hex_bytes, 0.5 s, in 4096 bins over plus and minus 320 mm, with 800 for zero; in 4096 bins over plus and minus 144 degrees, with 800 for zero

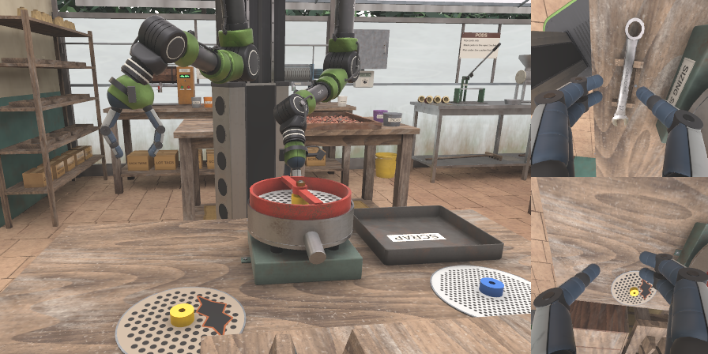R -275 156 816, 0 100 0, 94 0 35, 50, tips 0 -34 146, 12 33 147, -12 33 147. L 77 326 1029, 0 100 4, 11 4 -99, 42, tips 0 30 145, 12 -29 147, -12 -29 147. Base. Camera 1189, 0 26 97, 100 0 0

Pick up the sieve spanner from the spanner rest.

8008008008008008009B08008008008008008008008008007AD8438D68077FE810BDA8007E6800800821800800821800800800800
